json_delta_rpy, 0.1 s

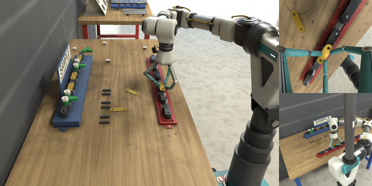R 414 -199 36, -1 0 -100, -99 11 1, 28, tips 0 -18 166, 19 10 167, -18 10 168. Base. Camera 713 795 666, -16 -83 -53, -98 17 3

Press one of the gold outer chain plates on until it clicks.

{"arm": {"position": {"x": 0.1, "y": 1.4, "z": -1.0}, "grip": 0.07}}
